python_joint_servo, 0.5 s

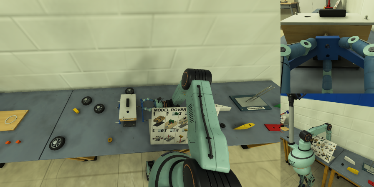R joints 12 67 102 77 92 -53, 428 153 119, -1 100 0, 86 1 -50, 43, tips 0 -29 147, 27 15 146, -25 14 146. Torso joints 322. Base. Camera 44 205 767, 62 -4 -78, -7 -100 0
arm.servo_j([0.213, 1.167, 1.781, 1.350, 1.609, -0.922])
arm.gripper.move(0.043)
arm.move_thumb(0.000, -0.029, 0.147)
arm.move_index(0.027, 0.015, 0.146)
arm.move_middle(-0.025, 0.014, 0.146)
torso.move(0.322)
base.move(0.000, 0.000, 0.000)

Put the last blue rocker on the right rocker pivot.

arm.servo_j([0.198, 1.165, 1.800, 1.364, 1.604, -0.929])
arm.gripper.move(0.028)
arm.move_thumb(0.000, -0.020, 0.144)
arm.move_index(0.020, 0.008, 0.143)
arm.move_middle(-0.018, 0.009, 0.143)
